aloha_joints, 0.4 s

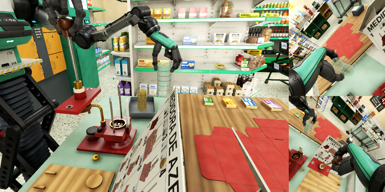R joints 69 56 -47 123 61 -97 53, 449 -191 1246, 0 0 -100, 100 1 0, 19, tips 15 29 124, 23 62 125, 6 63 125, -10 43 56, -22 42 51. L joints 58 2 -28 59 19 -73 10, 669 60 1094, 1 0 -100, -97 23 -1, 50, tips 15 -8 125, 24 -74 125, 6 -74 125, -10 -42 56, -22 -42 51. Torso joints 408. Camera 691 -558 1255, -16 90 -41, 99 17 -1
[1.011, 0.031, -0.482, 1.024, 0.329, -1.281, 0.182, 0.52, 0.015, -0.008, 0.125, 0.024, -0.074, 0.125, 0.006, -0.074, 0.125, -0.010, -0.042, 0.056, -0.022, -0.042, 0.051, 1.209, 0.984, -0.813, 2.152, 1.069, -1.698, 0.920, 0.19, 0.015, 0.029, 0.124, 0.023, 0.062, 0.125, 0.006, 0.063, 0.125, -0.010, 0.043, 0.056, -0.022, 0.042, 0.051, 0.408]

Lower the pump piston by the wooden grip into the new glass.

[0.986, 0.198, -0.626, 1.363, 0.615, -1.429, 0.142, 0.37, 0.015, -0.028, 0.123, 0.022, -0.064, 0.123, 0.006, -0.063, 0.122, -0.011, -0.042, 0.056, -0.022, -0.042, 0.051, 1.216, 0.981, -0.810, 2.152, 1.074, -1.706, 0.920, 0.04, 0.015, 0.039, 0.121, 0.022, 0.056, 0.123, 0.006, 0.056, 0.122, -0.010, 0.043, 0.056, -0.021, 0.041, 0.051, 0.408]
